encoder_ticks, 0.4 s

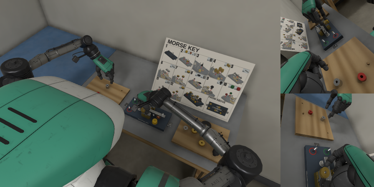R joints 78 39 -84 110 64 -55 20, 460 8 73, 0 0 -100, 60 80 0, 17, tips 13 26 124, 17 70 125, 7 44 70, -10 41 63, -21 40 57. L joints 88 51 -90 67 125 -76 -83, 541 268 78, 0 0 -100, 3 100 0, 32, tips 15 -15 124, 15 -79 126, 6 -44 74, -10 -40 66, -21 -39 59. Torso joints 281. Base. Camera -45 -220 849, 58 28 -77, 44 -90 1
2939,2492,1095,3297,2779,1419,2279,17,13,26,124,17,70,125,7,44,70,-10,41,63,-21,40,57,3044,2632,1024,2808,3471,1182,1102,32,15,-15,124,15,-79,126,6,-44,74,-10,-40,66,-21,-39,59,281,0,0,2048

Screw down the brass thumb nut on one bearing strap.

2939,2492,1095,3298,2779,1419,2279,1,1,37,125,30,60,125,7,44,69,-10,41,63,-21,40,57,3044,2632,1024,2808,3471,1182,1102,32,15,-14,124,15,-80,125,6,-44,74,-10,-40,66,-21,-39,59,281,0,0,2048
